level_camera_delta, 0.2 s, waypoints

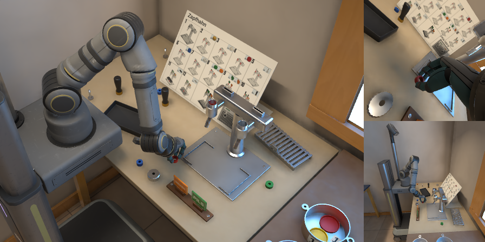R -13 1138 895, 0 100 0, 63 0 78, 15, tips 13 26 105, 20 54 105, 5 54 105. Base. Camera 1198, 1 73 68, 100 -1 0

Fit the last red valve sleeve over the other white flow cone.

R529444492500513502485t501505499i500498500m500497499 B500500500
